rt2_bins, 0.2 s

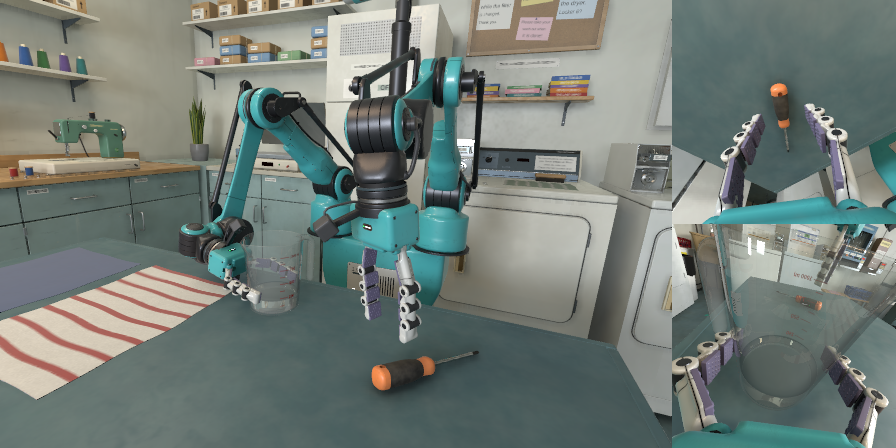R 528 -73 42, 10 97 -22, 99 -10 0, 110. L 656 192 104, -8 10 -99, -56 -83 -4, 62. Camera 1098 300 344, -89 -39 -24, -41 91 3

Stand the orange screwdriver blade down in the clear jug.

0 128 128 128 128 128 128 22 132 130 123 138 150 120 119
